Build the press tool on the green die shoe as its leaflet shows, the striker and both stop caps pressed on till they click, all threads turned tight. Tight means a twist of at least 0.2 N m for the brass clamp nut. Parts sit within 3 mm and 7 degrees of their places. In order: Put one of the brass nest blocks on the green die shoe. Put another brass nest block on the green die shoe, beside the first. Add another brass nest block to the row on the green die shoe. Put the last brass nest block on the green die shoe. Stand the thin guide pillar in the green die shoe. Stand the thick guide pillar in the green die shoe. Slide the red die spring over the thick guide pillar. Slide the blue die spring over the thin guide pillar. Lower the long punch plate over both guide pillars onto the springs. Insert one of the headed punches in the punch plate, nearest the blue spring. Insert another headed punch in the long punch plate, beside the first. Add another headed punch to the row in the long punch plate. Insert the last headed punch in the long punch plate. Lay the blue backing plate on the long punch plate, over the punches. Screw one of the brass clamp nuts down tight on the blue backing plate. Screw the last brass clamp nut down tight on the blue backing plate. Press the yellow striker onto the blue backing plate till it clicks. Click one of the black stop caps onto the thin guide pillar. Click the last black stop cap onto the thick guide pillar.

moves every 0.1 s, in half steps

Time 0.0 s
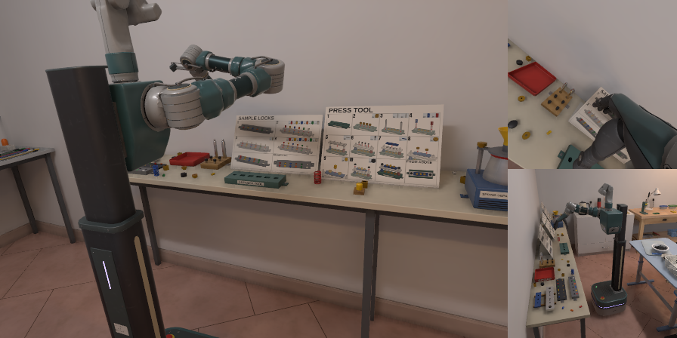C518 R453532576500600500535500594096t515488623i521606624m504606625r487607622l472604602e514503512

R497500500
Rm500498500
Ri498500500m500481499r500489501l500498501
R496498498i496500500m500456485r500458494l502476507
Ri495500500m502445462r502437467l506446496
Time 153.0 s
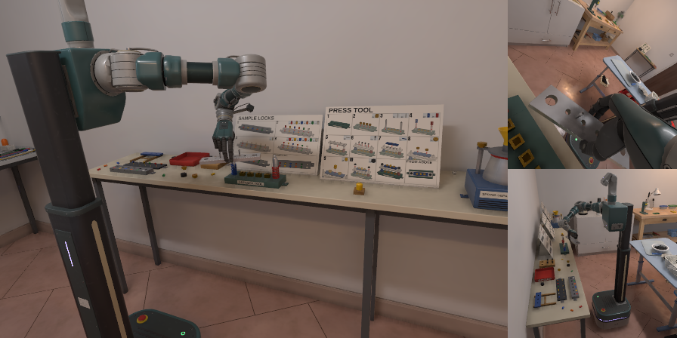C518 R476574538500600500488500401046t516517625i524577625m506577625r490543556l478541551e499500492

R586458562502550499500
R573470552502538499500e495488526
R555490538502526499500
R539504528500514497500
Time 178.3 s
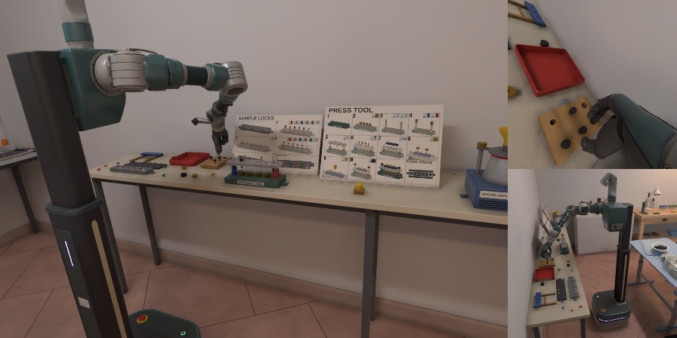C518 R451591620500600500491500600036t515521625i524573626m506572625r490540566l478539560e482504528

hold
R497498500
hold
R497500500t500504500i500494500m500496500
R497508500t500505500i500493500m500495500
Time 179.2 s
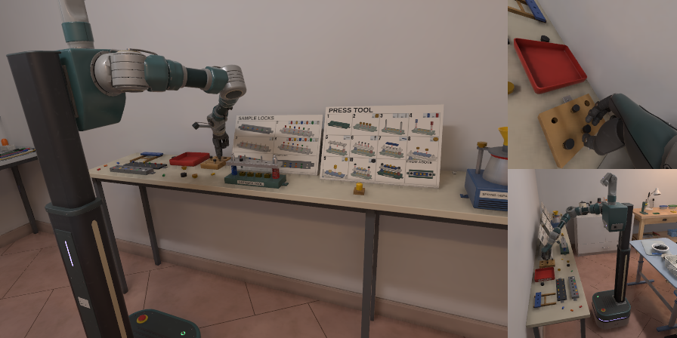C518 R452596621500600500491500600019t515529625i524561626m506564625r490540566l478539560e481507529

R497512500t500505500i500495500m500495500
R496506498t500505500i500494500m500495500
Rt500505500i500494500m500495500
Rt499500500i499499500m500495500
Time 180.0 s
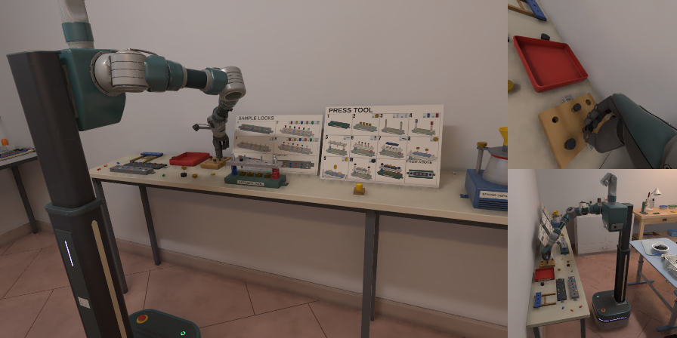C518 R451597621500600500491500600008t515534624i524556626m506558625r490540564l479539558e481508530

Rr500500497l501501497
Rt501510497r500500497l501501497
hold
Rr500500497l500500498
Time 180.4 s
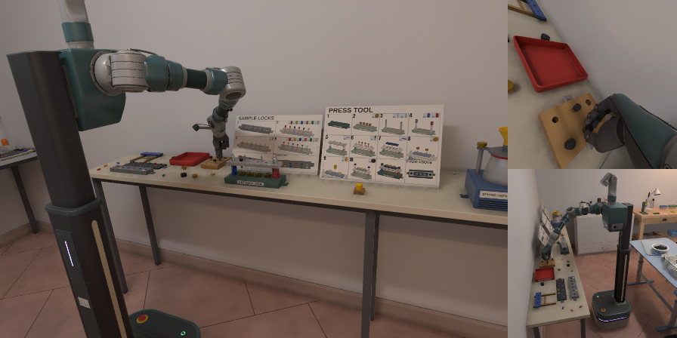C518 R451597621500600500491500600008t515534624i524556626m506559625r490540561l479540555e481508530

R497488500m499495498l500500498
R497472500r500501497l500500498
R497454500
R498442497i499494498m500496498r500501498l500501498
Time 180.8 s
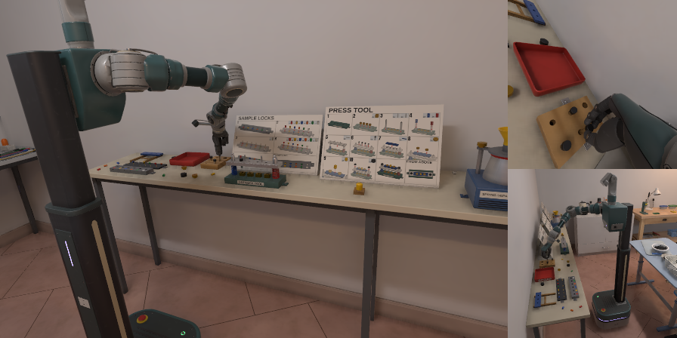C518 R451591621500600500491500600008t515534624i524556626m506558625r490541558l479540553e482506529

R501432494500502500500
R501422492500504500500e516450485
R514420469500510500500r499501499l500501499
R530426441500516500500
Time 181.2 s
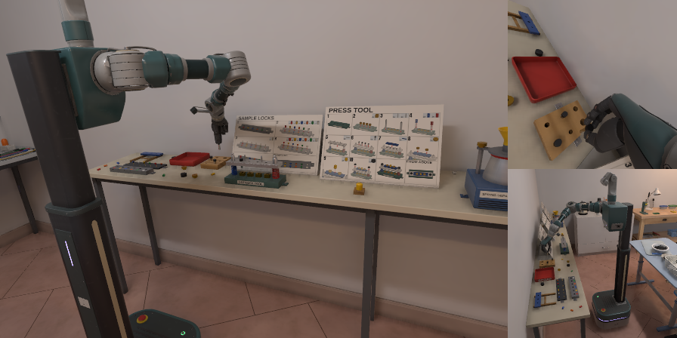C518 R454576617500600500496500600008t515534624i525556626m506558625r490542556l478541551e486496525

R550440411500522500500
R558450396500524500500t502511497i498493498m500495498r500501499
R561464389498526501500t502513496m500494497
R561472386497528500500t502514496i498492497
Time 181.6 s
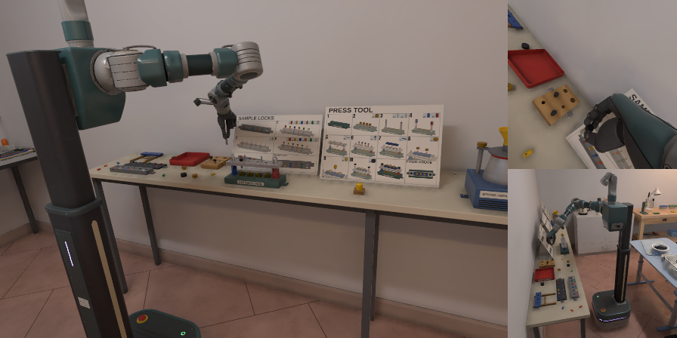C518 R466567597499600501513499599007t515535624i524555626m506558625r490543556l478542551e496491504

R561480386497528500500
R563486385499528498500
R564494384500526500500
R563500385500524500500
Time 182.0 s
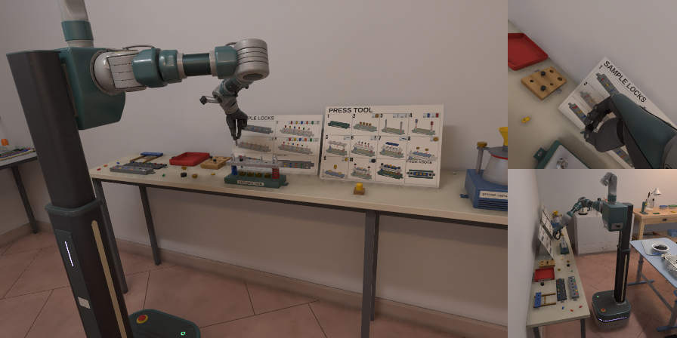C518 R479565574500600501531499595007t515535624i525555626m506558625r490543556l478542551e501491479

R559508393498522501500
R550516405497518500500
R539526426497512500500
R526536449499508498500
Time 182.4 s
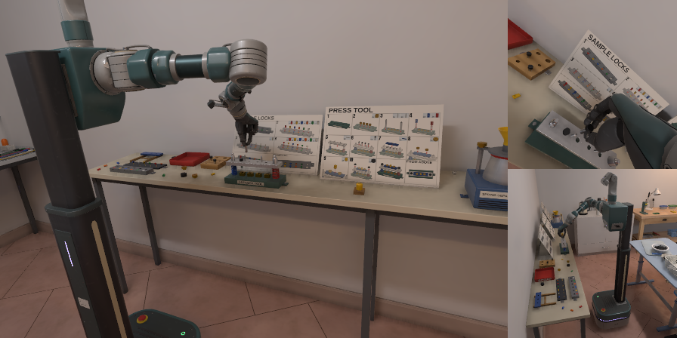C518 R489569556500600500542500591007t515535624i525555626m506558625r490543556l478542551e499493459

R513538472
R503532488
R498518497
R497508500
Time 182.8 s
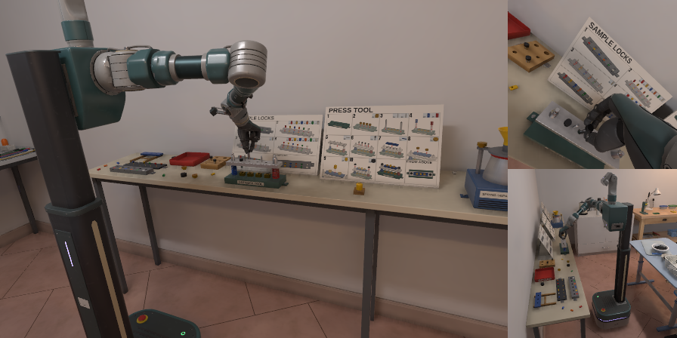C518 R490574554500600500543500590007t515535624i525555626m506558625r490543556l478542551e498494457

R497500500
hold
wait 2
R497500500504500502500
R497500500505500504500
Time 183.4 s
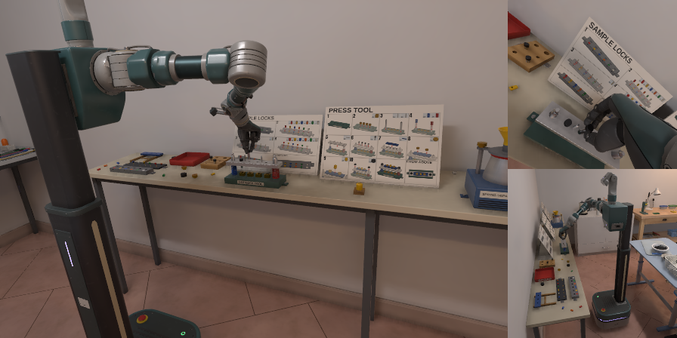C518 R490575554500600500543500590007t515535624i525555626m506558625r490543556l478542551e498494457

R497504500
R497504500t503514496
R497506500
R497506500
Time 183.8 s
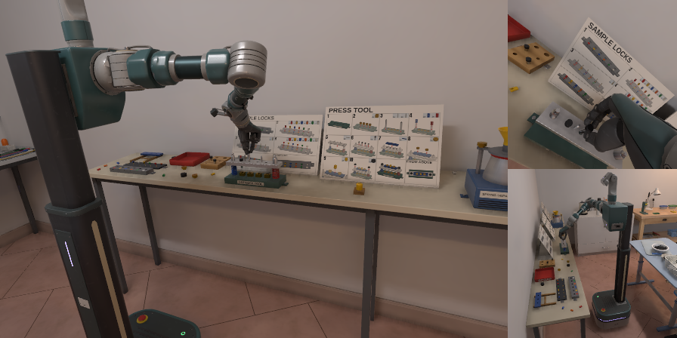C518 R490576554498600502543499590007t515535624i525555626m506558625r490543556l478542551e498495456

R497508500
R497508500
R496508498
R496510498
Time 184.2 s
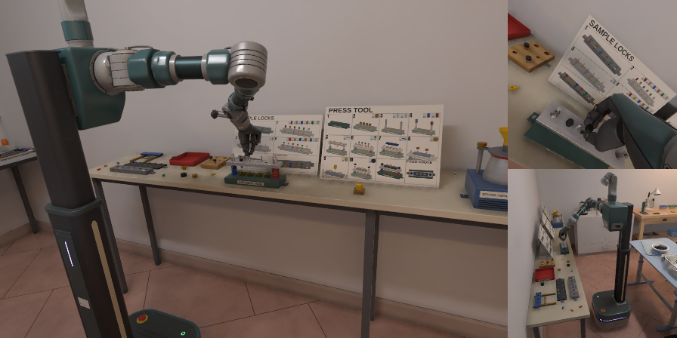C518 R490578554498600502543499590007t515535624i525555626m506558625r490543556l478542551e498495457

R497510500
R497510500
R497510500
R496512498
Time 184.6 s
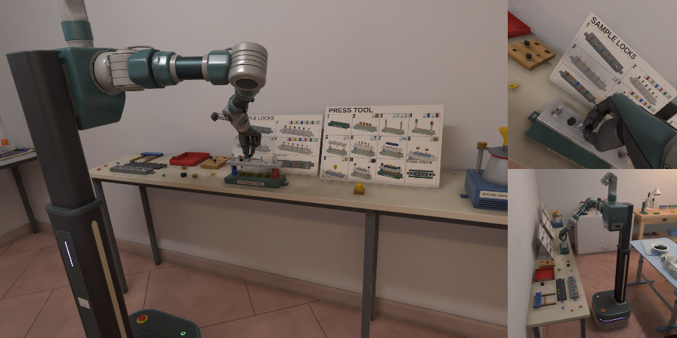C518 R490580554498600502543499590007t515535624i525555626m506558625r490543556l478542551e499496458

R496510498
R497510500
R497510500
R497512500
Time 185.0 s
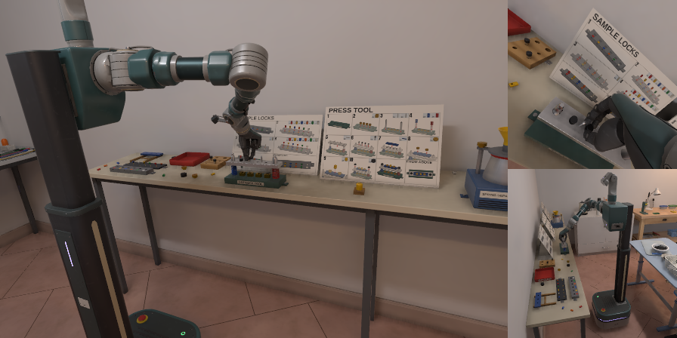C518 R490582554498600502543499590007t515535624i525555626m506558625r490543556l478542551e499496459

hold
R496504498
hold
hold
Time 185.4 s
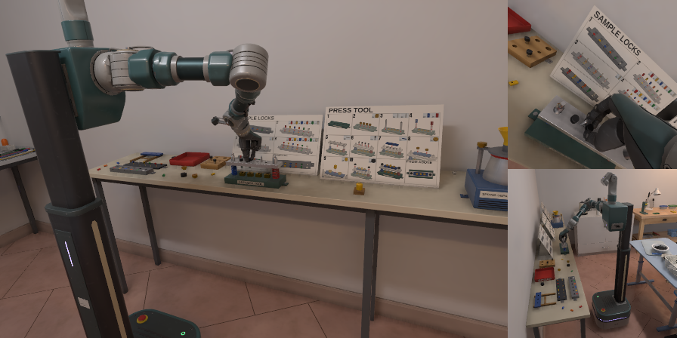C518 R490584554498600502543499590007t515535624i525555626m506558625r490543556l478542551e499496460

Rt502511496i498493497m500495498
R497498500t501505499i499497499m500498499
Rt500499500i500501500m500501500
Rt500499500i500501500
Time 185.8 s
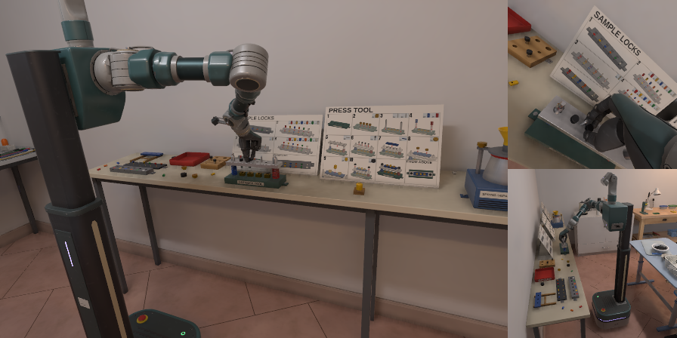C518 R490584554498600502543499590009t515534625i525556626m506559625r490543556l478542551e499496460

Rt500499500i500502500m500502500
Rt500498500i500502500m500502500
Rt500496500i500505500m500505500r500500501
Rt500491499i499512499m500510500r500497503l500499501
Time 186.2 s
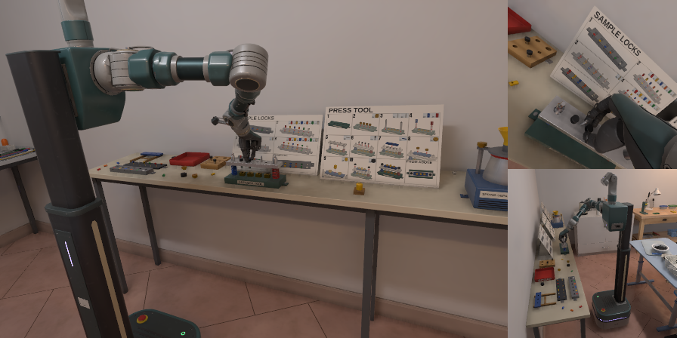C518 R490584554498600502543499590014t515531625i525559626m506562625r490543556l478542551e499496460

Rt500490500i499513500m500511501r500498506l500498505
Ri499510500r500499504l500499504
Rm500503500r500500506l501499506
hold
